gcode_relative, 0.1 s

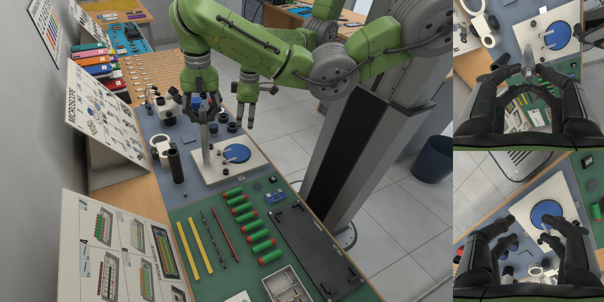R 319 -140 129, 2 0 -100, 55 84 1, 42, tips 19 -29 147, 18 29 147, -18 29 146, -18 -29 147. L 486 -87 228, 0 1 -100, -94 34 1, 18, tips 19 16 146, 18 -18 146, -18 -5 141, -18 5 141. Base. Camera 649 419 614, -30 -65 -70, -91 42 0

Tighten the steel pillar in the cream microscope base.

T1 G91 G1 X0.0 Y0.0 Z0.0 A0.0 B0.0 C0.0 S42.0
T2 G91 G1 X3.2 Y-1.9 Z0.0 A-0.4 B0.0 C-12.3 S3.5
T2 M100 (thumb) 0.8 1.7 0.8
T2 M100 (middle) 0.0 -1.9 0.8
T2 M100 (ring) 0.0 1.7 0.9
